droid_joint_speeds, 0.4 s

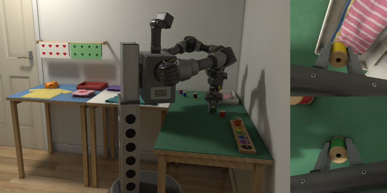R joints 104 -11 -117 89 -60 14 106, 470 53 777, 0 0 -100, -100 9 0, 31. L joints 112 27 -124 75 -72 24 36, 621 310 873, 0 0 -100, 98 -18 0, 31. Torso joints 604. Base. Camera -301 -1629 1332, 17 95 -25, 99 -17 1

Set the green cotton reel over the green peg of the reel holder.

[0.25, 0.08, 0.19, 0.09, -0.15, 0.22, 0.03, 0.80, 0.00, 0.00, 0.00, 0.00, 0.00, 0.00, 0.00, 0.80, 0.000, 0.000, 0.000, 0.000]
